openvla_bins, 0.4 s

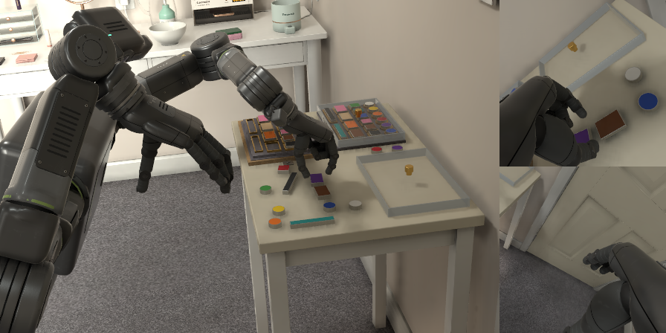R -94 21 939, 8 89 44, 100 -8 -1, 96, tips 15 -12 123, 21 106 124, 4 106 125, -13 107 122, -28 104 102. L 144 8 1410, 10 89 44, -98 15 -9, 19, tips 15 -23 125, 15 -71 125, 6 -43 74, -10 -40 66, -21 -39 59. Base. Camera 684, -8 -90 -44

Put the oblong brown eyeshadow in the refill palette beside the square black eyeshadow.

128 128 128 128 128 128 255 128 128 128 128 128 128 128 128 128 128 128 128 128 128 128 131 137 126 128 128 128 51 128 128 128 128 128 128 128 128 128 128 128 128 128 128 128 128 128 128
